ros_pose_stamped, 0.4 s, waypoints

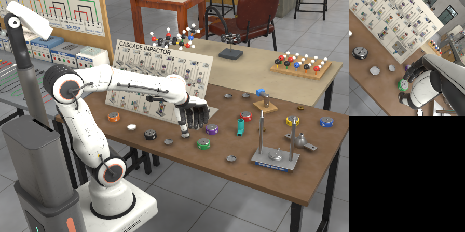R 479 -8 118, 3 -7 -100, 91 40 0, 44, tips 22 35 176, 30 99 178, 6 101 177, -18 103 173, -39 107 155. Base. Camera -576 -1047 1083, 59 62 -52, 70 -72 -7
pose: {position: {x: 0.4788, y: -0.0084, z: 0.1180}, orientation: {x: 0.546, y: 0.837, z: -0.022, w: 0.034}}
gripper: {position: 0.0438}
thumb: {thumb_x: 0.0215, thumb_y: 0.0347, thumb_z: 0.1760}
index: {index_x: 0.0297, index_y: 0.0986, index_z: 0.1775}
middle: {middle_x: 0.0058, middle_y: 0.1008, middle_z: 0.1774}
ring: {ring_x: -0.0176, ring_y: 0.1027, ring_z: 0.1727}
little: {little_x: -0.0391, little_y: 0.1072, little_z: 0.1551}
base: {forward: 0.0000, left: 0.0000, turn_left: 0.000}

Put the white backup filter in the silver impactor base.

pose: {position: {x: 0.4728, y: 0.1401, z: 0.0954}, orientation: {x: 0.520, y: 0.853, z: -0.019, w: 0.050}}
gripper: {position: 0.0496}
thumb: {thumb_x: 0.0209, thumb_y: 0.0308, thumb_z: 0.1767}
index: {index_x: 0.0297, index_y: 0.1019, index_z: 0.1782}
middle: {middle_x: 0.0058, middle_y: 0.1017, middle_z: 0.1785}
ring: {ring_x: -0.0177, ring_y: 0.1024, ring_z: 0.1727}
little: {little_x: -0.0390, little_y: 0.1063, little_z: 0.1549}
